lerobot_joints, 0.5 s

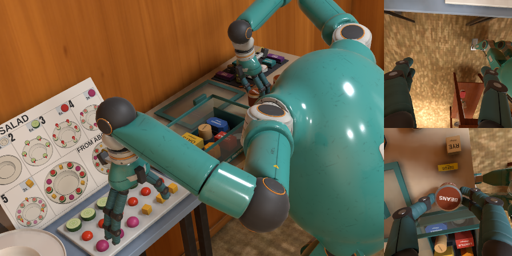R joints 119 59 -84 129 106 -91 -78, 341 -135 110, -4 -20 -98, -99 16 1, 44, tips 0 -31 145, 12 30 146, -12 31 146. L joints -65 63 107 111 -69 115 -101, 104 577 254, 0 0 -100, -1 -100 0, 126, tips 0 75 145, 12 -74 147, -12 -74 147. Torso joints 432. Base. Camera -556 1028 960, 60 -58 -55, -74 -66 -12
{"right_j1.pos": 119.0, "right_j2.pos": 59.5, "right_j3.pos": -83.7, "right_j4.pos": 128.8, "right_j5.pos": 106.2, "right_j6.pos": -90.7, "right_j7.pos": -77.6, "right_grip.pos": 35, "right_thumb_x.pos": 0.0, "right_thumb_y.pos": -31.0, "right_thumb_z.pos": 145.2, "right_index_x.pos": 11.5, "right_index_y.pos": 29.9, "right_index_z.pos": 146.3, "right_middle_x.pos": -11.5, "right_middle_y.pos": 30.6, "right_middle_z.pos": 146.5, "left_j1.pos": -65.1, "left_j2.pos": 63.0, "left_j3.pos": 106.6, "left_j4.pos": 111.1, "left_j5.pos": -69.0, "left_j6.pos": 115.1, "left_j7.pos": -100.9, "left_grip.pos": 100, "left_thumb_x.pos": 0.0, "left_thumb_y.pos": 75.1, "left_thumb_z.pos": 145.4, "left_index_x.pos": 11.5, "left_index_y.pos": -74.1, "left_index_z.pos": 146.5, "left_middle_x.pos": -11.5, "left_middle_y.pos": -74.1, "left_middle_z.pos": 146.5, "t1.pos": 431.6, "forward.pos": 0.0, "left.pos": 0.0, "turn_left.pos": 0.0}

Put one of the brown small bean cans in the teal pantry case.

{"right_j1.pos": 127.0, "right_j2.pos": 48.1, "right_j3.pos": -81.8, "right_j4.pos": 100.2, "right_j5.pos": 119.1, "right_j6.pos": -101.4, "right_j7.pos": -80.2, "right_grip.pos": 23, "right_thumb_x.pos": 0.0, "right_thumb_y.pos": -18.5, "right_thumb_z.pos": 142.2, "right_index_x.pos": 11.5, "right_index_y.pos": 20.4, "right_index_z.pos": 144.4, "right_middle_x.pos": -11.5, "right_middle_y.pos": 18.6, "right_middle_z.pos": 144.5, "left_j1.pos": -65.1, "left_j2.pos": 63.0, "left_j3.pos": 106.5, "left_j4.pos": 111.1, "left_j5.pos": -69.1, "left_j6.pos": 115.1, "left_j7.pos": -101.0, "left_grip.pos": 100, "left_thumb_x.pos": 0.0, "left_thumb_y.pos": 75.2, "left_thumb_z.pos": 145.4, "left_index_x.pos": 11.5, "left_index_y.pos": -74.1, "left_index_z.pos": 146.5, "left_middle_x.pos": -11.5, "left_middle_y.pos": -74.1, "left_middle_z.pos": 146.5, "t1.pos": 431.6, "forward.pos": 0.0, "left.pos": -0.2, "turn_left.pos": 0.0}
